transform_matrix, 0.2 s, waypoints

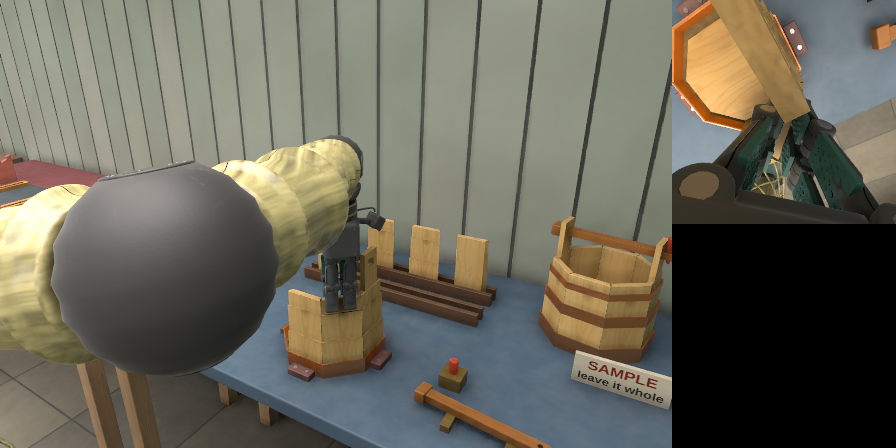R 688 -329 147, 0 0 -100, -42 -91 0, 8. Camera 273 -903 563, 54 75 -37, 80 -59 -3
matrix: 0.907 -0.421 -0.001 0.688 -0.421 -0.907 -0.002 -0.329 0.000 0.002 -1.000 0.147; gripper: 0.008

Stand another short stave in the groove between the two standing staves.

matrix: 0.907 -0.420 0.000 0.688 -0.420 -0.907 -0.002 -0.330 0.001 0.002 -1.000 0.146; gripper: 0.029
